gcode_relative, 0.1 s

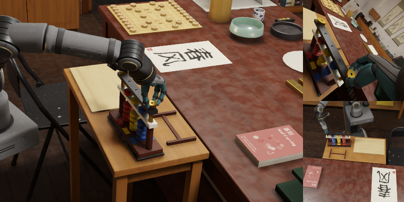R 376 -379 188, -1 0 -100, 100 5 -1, 20, tips 12 23 104, 21 55 105, 6 56 105. Base. Camera -472 -1236 944, 60 60 -53, 74 -67 6

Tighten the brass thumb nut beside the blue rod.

G91 G1 X1.0 Y-0.3 Z0.9 A-0.4 B0.2 C-8.0 S5.1
